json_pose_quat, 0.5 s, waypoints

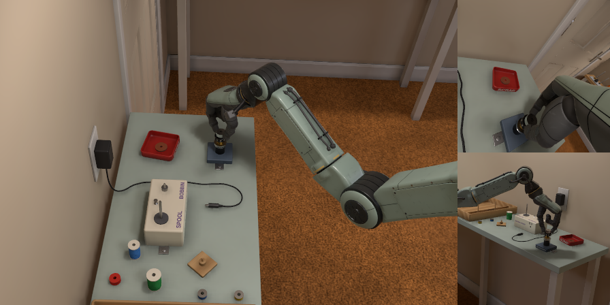R 745 -214 93, 0 1 -100, 92 -39 0, 9, tips 18 36 148, 22 75 150, 8 53 81, -14 49 72. Camera 303 714 1051, 29 -64 -71, -89 -45 5
{"arm": {"position": [0.745, -0.214, 0.093], "rotation": [0.003, -0.833, -0.554, -0.003], "gripper": 0.009, "thumb": [0.018, 0.036, 0.148], "index": [0.022, 0.075, 0.150], "middle": [0.008, 0.053, 0.081], "ring": [-0.014, 0.049, 0.072]}}

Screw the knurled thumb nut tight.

{"arm": {"position": [0.745, -0.214, 0.094], "rotation": [0.001, -0.978, -0.208, -0.001], "gripper": 0.000, "thumb": [0.021, 0.046, 0.146], "index": [0.023, 0.064, 0.146], "middle": [0.008, 0.053, 0.076], "ring": [-0.014, 0.051, 0.067]}}
